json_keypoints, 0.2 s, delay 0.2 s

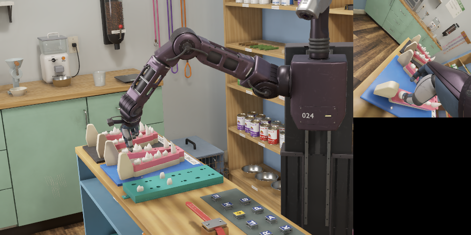R 161 -637 123, -5 6 -100, -84 -55 1, 19, tips 13 17 104, 13 61 105, 5 36 62, -8 34 55, -18 33 50. Base. Camera 1787 19 712, -92 -27 -27, -27 96 -5
{"arm": {"points": [166.8, -644.2, 242.7, 177.2, -625.7, 123.0, 144.3, -647.4, 123.2], "thumb": [12.5, 16.9, 104.0], "index": [12.8, 61.4, 105.1], "middle": [5.1, 36.4, 62.2], "ring": [-7.9, 33.6, 54.9], "little": [-18.2, 33.1, 50.1]}, "base": [0.0, 0.0, 0.000]}

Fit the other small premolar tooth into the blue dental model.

{"arm": {"points": [284.8, -590.0, 233.3, 288.5, -561.9, 115.1, 257.4, -586.5, 114.9], "thumb": [12.6, 16.8, 104.0], "index": [12.7, 61.6, 105.1], "middle": [4.8, 36.8, 62.1], "ring": [-8.0, 34.1, 54.5], "little": [-18.2, 33.2, 50.5]}, "base": [-0.2, 0.1, 0.000]}
